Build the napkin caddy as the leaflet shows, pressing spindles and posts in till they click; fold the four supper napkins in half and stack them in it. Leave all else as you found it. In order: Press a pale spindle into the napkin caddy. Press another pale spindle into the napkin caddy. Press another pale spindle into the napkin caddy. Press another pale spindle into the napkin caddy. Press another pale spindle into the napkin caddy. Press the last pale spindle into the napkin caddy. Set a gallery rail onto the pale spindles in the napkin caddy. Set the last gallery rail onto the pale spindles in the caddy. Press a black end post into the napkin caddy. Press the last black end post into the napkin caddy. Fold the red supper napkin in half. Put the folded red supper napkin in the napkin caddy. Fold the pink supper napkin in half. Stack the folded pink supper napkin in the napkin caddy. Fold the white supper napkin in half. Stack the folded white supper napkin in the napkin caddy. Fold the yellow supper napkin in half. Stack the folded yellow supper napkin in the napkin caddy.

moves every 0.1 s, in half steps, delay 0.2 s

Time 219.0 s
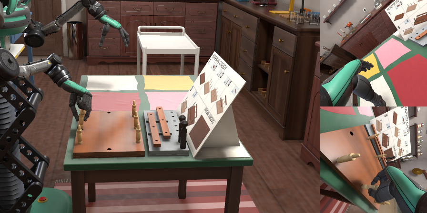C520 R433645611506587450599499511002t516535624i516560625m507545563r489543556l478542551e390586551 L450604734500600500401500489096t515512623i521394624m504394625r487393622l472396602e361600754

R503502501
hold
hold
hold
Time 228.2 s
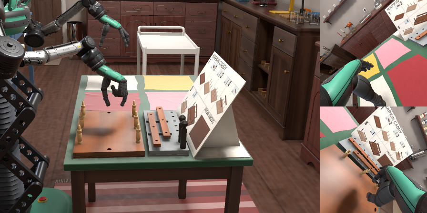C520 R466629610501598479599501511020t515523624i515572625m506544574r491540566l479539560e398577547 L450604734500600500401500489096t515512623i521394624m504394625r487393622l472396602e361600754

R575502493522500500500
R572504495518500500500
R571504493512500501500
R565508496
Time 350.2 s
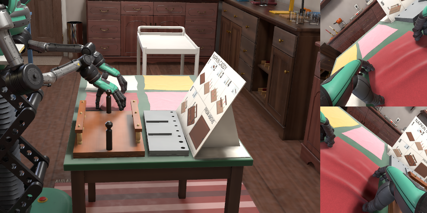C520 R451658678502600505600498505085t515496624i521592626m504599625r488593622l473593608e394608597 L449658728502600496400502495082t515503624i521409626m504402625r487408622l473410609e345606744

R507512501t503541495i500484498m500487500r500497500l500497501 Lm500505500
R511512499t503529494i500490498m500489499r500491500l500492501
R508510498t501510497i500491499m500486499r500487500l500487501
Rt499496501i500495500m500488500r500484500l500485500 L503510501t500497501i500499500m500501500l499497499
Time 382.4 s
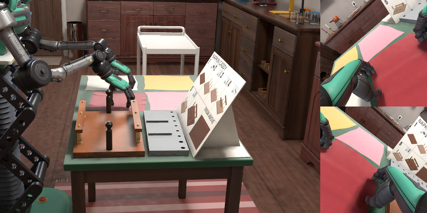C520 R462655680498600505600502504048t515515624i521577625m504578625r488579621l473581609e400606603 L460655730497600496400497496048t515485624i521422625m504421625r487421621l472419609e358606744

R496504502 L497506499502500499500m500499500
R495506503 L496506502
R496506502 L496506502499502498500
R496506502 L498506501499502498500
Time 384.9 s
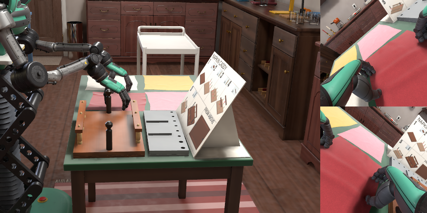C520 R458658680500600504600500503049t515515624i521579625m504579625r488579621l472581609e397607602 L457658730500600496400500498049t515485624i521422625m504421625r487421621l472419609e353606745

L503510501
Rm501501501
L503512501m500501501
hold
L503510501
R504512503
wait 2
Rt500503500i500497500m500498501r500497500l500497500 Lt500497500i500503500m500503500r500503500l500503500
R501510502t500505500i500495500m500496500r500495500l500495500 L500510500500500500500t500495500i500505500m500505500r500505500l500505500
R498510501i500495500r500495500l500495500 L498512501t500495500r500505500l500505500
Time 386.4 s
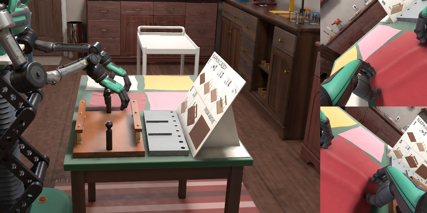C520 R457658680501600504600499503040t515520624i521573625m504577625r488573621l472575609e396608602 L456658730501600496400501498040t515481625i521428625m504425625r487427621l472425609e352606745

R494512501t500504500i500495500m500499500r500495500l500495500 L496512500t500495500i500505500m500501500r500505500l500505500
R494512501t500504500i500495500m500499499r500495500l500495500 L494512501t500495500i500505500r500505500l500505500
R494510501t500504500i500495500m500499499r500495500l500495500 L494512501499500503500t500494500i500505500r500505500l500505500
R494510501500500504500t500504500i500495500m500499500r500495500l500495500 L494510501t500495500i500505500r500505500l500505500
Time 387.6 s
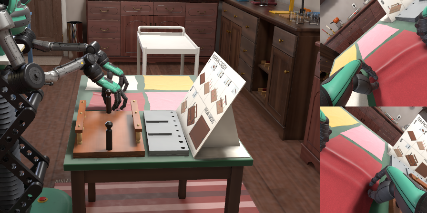C520 R453658680498600504600502503023t515533624i521554626m504587625r488554622l472555609e395608601 L452658729499600496400499498014t515463625i521446626m504422626r487446622l472445609e349606745

Ri500496499m500499500r500495500 L496512502500500504500t500493499m500501499r500505500
Rt500504500m500499500 Lt500493499m500501500
Rt500504500m500499500 Lt501491498m500502500r500492500l500496500
R501510502t500505500 Lt503479490i498512495m500507499r500487500l500488500
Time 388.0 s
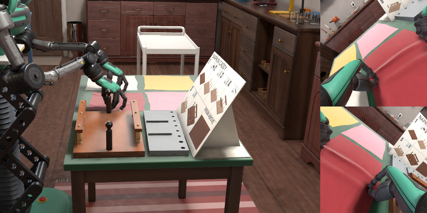C520 R452658680497600505600503503018t515536624i521548625m504591625r488548622l472550609e395608601 L451657729498600496400498498010t515459625i521449626m504418625r487452622l472450609e349606745

R501510502t500505500m500499501 Lt505467482i498519491m500511498
Rt500506500 Lt506465479i498523489m500512498
Rt500508499 Lt508470482r500499500
R503504501500500500500 L504504500500500500500t504513506i501499501m500499502r500503500l500503500
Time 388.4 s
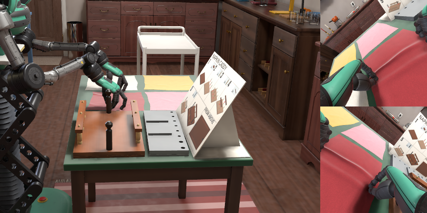C520 R452658680496600504600503503016t514539625i521549625m504592625r488547622l472549609e394608601 L451658729497600496400497498000t510443619i520452624m504427623r487440622l472439609e349606746

Rt501505498r499512500l499507500 Lt505515508i501497501m500497501r500506500l500506500
Rt501506497i499496498m500498500r500517500l500517500 Lm500497501r500506500
Lt505504502m500500501r500501500l501500500
Rt501506498 Lt507490495i499506498m500505500
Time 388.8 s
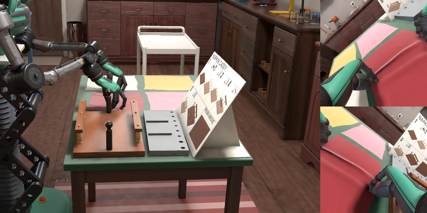C520 R452658680497600504600503503014t514541625i521550626m504591625r487553622l472553609e394608601 L451658729497600496400497498000t510448622i521455624m504427624r487444622l472443609e349606745

Rt502507498i500494498m500498500 Lt508478486i498513494m500508498
Rt503521492i499487495m500494500r500501500 L503506501t509475484i498516491m500509497
Rt501502500i500497499m500497500r500496500l500496500 Lt504510505i500499500m500501501r500505500l500504500
Rt501502500i499496498m500495500r500495500l500494500 Lt505511506m500499501r500501500l500502500
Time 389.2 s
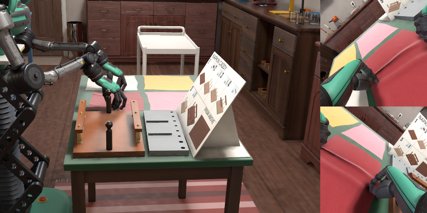C520 R452658680497600505600503503013t514543624i521551626m504590625r488563622l472566609e394608601 L451658729497600496400497498000t510443618i521455624m504430624r487444622l473442609e349606745

Ri499496499m500495500r500494500l500494500 Lt506498499i499504499m500502500
Rt502504500r500494500l500494500 Lt508480488i498513494m500506498
Rm500495500r500494500l500494500 Lt509475484i498516492m500508497
Rm500495500r500494500l500494500
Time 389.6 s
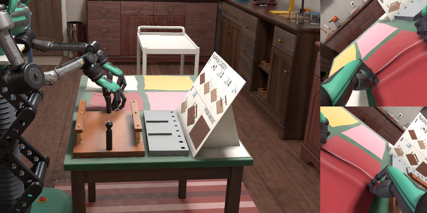C520 R452658680497600505600503503010t513543625i522551626m504584625r488557622l472559609e394608601 L451658729497600496400497498000t510445619i520456623m504432624r487446622l473444609e349606746

Rm500495500r500494500l501494500 Li498515492m501508498r500501500
Rm500495500r500494500l501494500 Lt509479487
Rm500495500
Rm500495500
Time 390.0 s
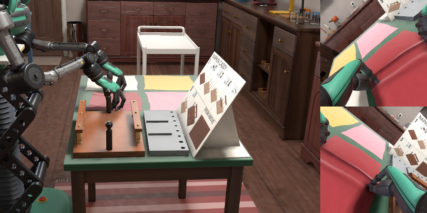C520 R452658680497600505600503503007t513543625i522551626m504580625r487550622l472552610e394608601 L451658729497600496400497498000t510443618i520458623m504432624r487446622l473444609e349606746

Rm500495500
Ri499497499m500495500
Rm500495500
Rm500495500
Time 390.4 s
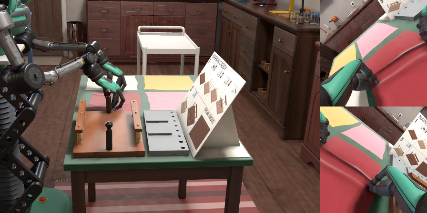C520 R452658680497600505600503503004t513543625i521552626m504573625r488547622l473549610e394608601 L451658729497600496400497498000t510443618i520458623m504432625r487446622l473444609e349606746

Rm500495500
Rm500495500
Rm500495500
Rm500495500
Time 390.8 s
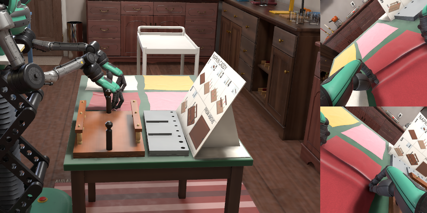C520 R452658680497600505600503503001t513543625i521552626m504567625r488547622l473549610e394608601 L451658729497600496400497498000t510443618i520458623m504432625r487446622l473444609e349606746

Rm500495500
Rm500494500
Rm500494500
Rm500494499
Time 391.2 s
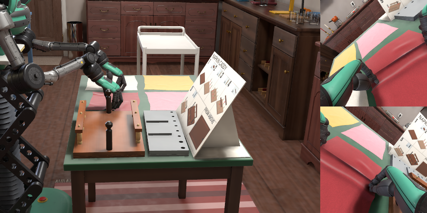C520 R452658680497600505600503503000t513543625i521552626m504562626r488547622l473549610e394608601 L451658729497600496400497498000t510443618i520458622m504432625r487446622l473444609e349606746

Rm500493499
Rm500493499
Rm500494500
Rt502510497i500494498m500497498
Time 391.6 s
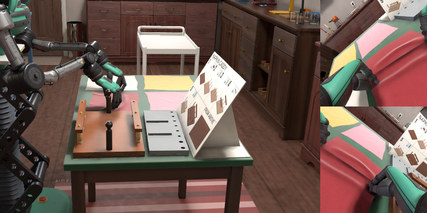C520 R452658680497600505600503503000t513543625i521552626m504557626r488547622l473549610e394608601 L451658729497600496400497498000t510443618i520458622m504432625r487446622l473444609e349606746

R503506501t504525490i499486494m501493496
Rt506538481i498479490m501490494
Rt507540478i496478489m501488494
hold
hold
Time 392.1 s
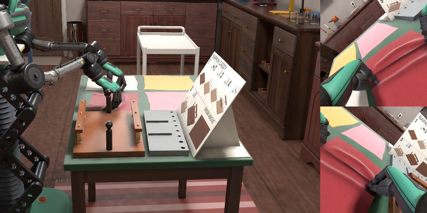C520 R452657680497600505600503503000t513547624i522549625m504557626r488547622l473549610e394608601 L451658729497600496400497498000t510443618i520458622m504432625r487446622l473444609e349606746

hold
hold
hold
hold
hold
Rt508533481
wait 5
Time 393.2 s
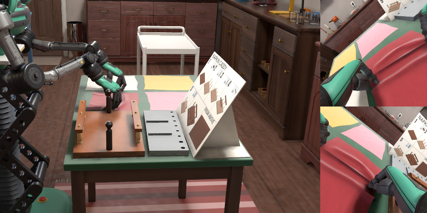C520 R452657680497600504600503503000t512553623i522548625m503558627r488547622l473549610e394608601 L451658729497600496400497498000t510443618i520458622m504432625r487446622l473444609e349606746

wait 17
R504500503 L504498500
R504492503 L504490500
R504486503 L504486503
R503486501 L503486501
R503486501t507529482 L503486501l500501500
R504486500 L504486500
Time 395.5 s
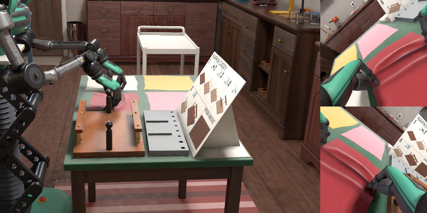C520 R452655680497600505600503503000t513555622i522548625m504554625r488547622l473549610e395608601 L451655729497600496400497498000t510443618i520458622m504432625r487446622l473444609e349605746

R504486500 L505486502
R504486503 L505488502
R504486503t502488503i499502501m501500500r500504500l500504500 L504486500
R504486503 L503488501
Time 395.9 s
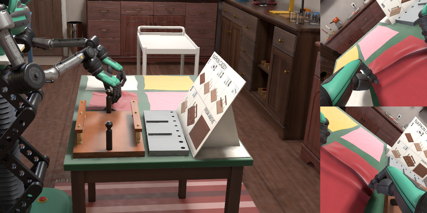C520 R452651680497600505600503503000t513555622i522548625m503554625r488547622l473549610e395608600 L451651729497600496400497498000t510443618i520458622m504432625r487446622l473445609e349605747

L503494501
Rt504507497i498492497m501496498
R503504501t503507496i499494497m500496498
Rt502501498i500497499m500498499
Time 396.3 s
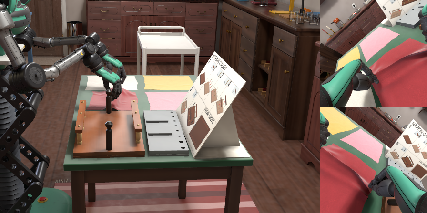C520 R452648680497600505600503503000t512551622i522549625m504554625r488551622l473553610e395608601 L451648729497600496400497498000t510443618i520458622m504432625r487446622l473445609e350605748

Rt501494500i501501500m499500500
Rt501495501i502502501
Lt505497499i500498501m500492501r502507496l503504498
Rt500497501m500501501 Lt502520506i500493502m500488501r503514493l506511495
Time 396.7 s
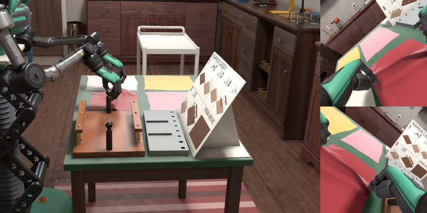C520 R452648680497600505600503503000t512550621i522547625m503554625r488551622l473553610e395608601 L451648729497600496400497498000t510443618i520458622m504432625r487446622l473445609e350605748

Ri501503501 Li499493502m500487502r502513492l506511495
Ri501503501m500501501 Li499493502m500487500r501513491l505511494
Rm500501500 Li500493502m500488499r501512490l504510493
Rt499496500m500501500 Lm500489499r502511490l504510493
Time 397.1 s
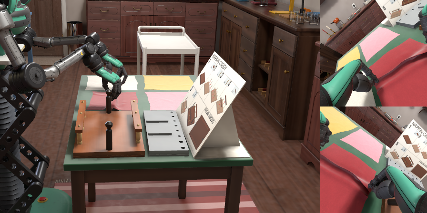C520 R452648680497600505600503503000t512550620i523547625m503554626r488551622l473553610e395608601 L451648729497600496400497498000t509454622i520456623m504421626r490459615l478454605e350605748

Ri501503501 Lm500492499r502510489l504509492
Lr501507491l504506493
Ri502503501 Lr500504493
Lr500502494l503502496
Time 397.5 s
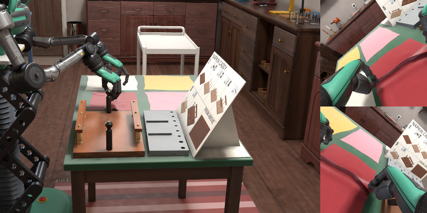C520 R452648680497600505600503503000t512549620i523547625m503555626r488551622l473553610e395608601 L451648729497600496400497498011t509458622i520456623m504407625r492473603l481467597e350605748

Rt500498501i501502501 Lr500501495l503501496
Lr500501495l503501496
Rt500505499i499497499m500498499 Lr500500495l503501496
Rt500496501i502509502m501509500r501497497l502499498 Lr500500495l503501495
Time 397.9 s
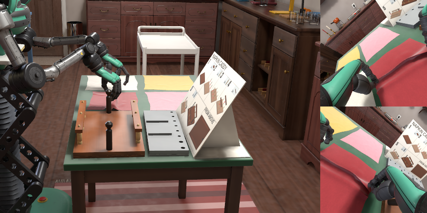C520 R452648680497600505600503503000t511546620i525550626m503555626r488551622l473553610e395608601 L451648729497600496400497498013t509459623i520456623m504405625r492477593l481471590e350605748

Rt500489503i501508502r502486492l506490495 Lr500500495
Ri501508502m501509500r502487492l506489495 Lr500500495l503500495
Rt501493502i500508502m501510501r503488491l505489494 Lr500499496l503500495
Ri499508502m500511501r504489490l506490493 Lr499499496l503500495
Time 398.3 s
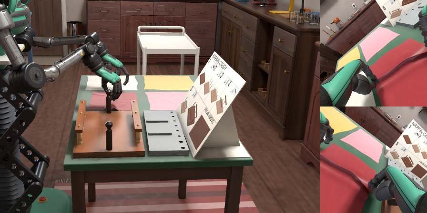C520 R452648680497600505600503503003t511541622i525554627m503563626r488542617l476547606e395608601 L451648729497600496400497498013t509459623i520456623m504405625r493478587l482473585e350605748

Ri498508502m500511501r503489490l506491492 Lr499499496l503500495
Rt501500501i498508501m500511500r501490490l504493493 Li500493502r499499496l503500495
Ri497508501m500511500r500494492l503496495 Li500493502r499498496l503500495
Ri497508500m500511499r499497494l503497495 Li500493502r499498496l503500495
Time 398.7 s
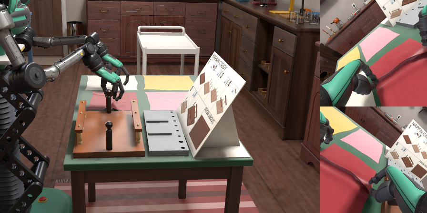C520 R452648680497600505600503503016t512537623i524562628m504574627r492529606l481535599e395608601 L451648729497600496400497498016t509461623i520455624m504405625r492477581l482473580e350605748

Rt501501500i498507500m500511499r500499495l503498496 Li500493502r499498496l503500495
Ri499507500m500510498r500499495l503498496 Li500493502r499498496l502500495
Rt501500500m500506499r500499495l503499496 Li500493502r499498496l502499495
Ri500507500r500500495l503499496 Li500493502r499498497l502499496
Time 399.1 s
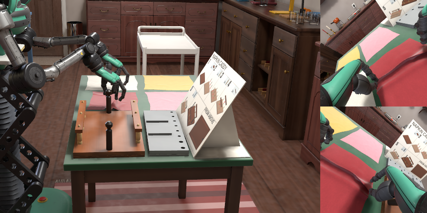C520 R452648680497600505600503503027t513537624i521569629m504589626r492523597l481530593e395608601 L451648729497600496400497498019t511463624i520452625m504405625r492475574l482473575e350605748

Ri500507500r500500496l503499496 Li501493502r499498497l502499496
Ri500507500r500500496l503499496 Li500493501r499497497l502499496
Ri500507500r499500496l503499496 Li500493501r499497497l502499496
Ri500507499r499501496l503499496 Li500493501r500497497l501498496
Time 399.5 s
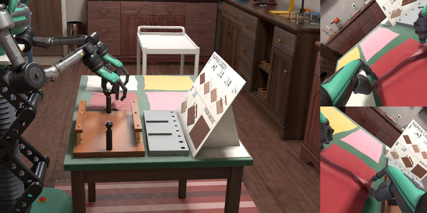C520 R452648680497600505600503503033t514537624i520576629m504594625r493522589l482528588e395608601 L451648729497600496400497498023t512463624i520444627m504405625r492472569l481472569e350605748

Ri500507499r499501496l503500496 Lr500497497l501498496
Ri500507499r500501496l503500496 Li500493501r499497497l501498496
Rr500501496l503500496 Li500493501r499497497l501498496
Ri500507499r500501496l503500495 Li500493501r499497497l500498496
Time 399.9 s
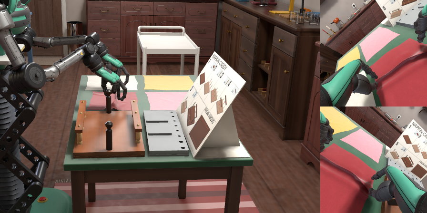C520 R452648680497600505600503503036t514537624i520582629m504594625r492523583l482527584e395608601 L451648729497600496400497498025t512463624i520441628m504405625r492468564l481470564e350605748

Ri501507499r499501496l503500495 Li500493501r499497497l500498497
Ri501507499r499502496l503500495 Li500493501r499497498l500498497
Ri500507499r499502496l502500495 Li500493501r499497498l500498497
Ri500507499r499502496l502500495 Li500493500l500498497
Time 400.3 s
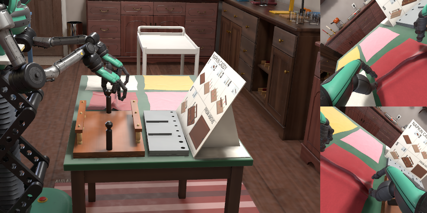C520 R452648680497600505600503503038t514537624i520585629m504594625r493524578l482527579e395608601 L451648729497600496400497498027t512463624i520437628m504405625r491465560l480468560e350605748

Ri500507499r499502496l502501496 Li500493500l500497497
Ri500507498r499502496l502501496 Li500493500l500497497
Ri500507498r499502497l502501496
Ri501507498r499503497l502501496 Li500493500
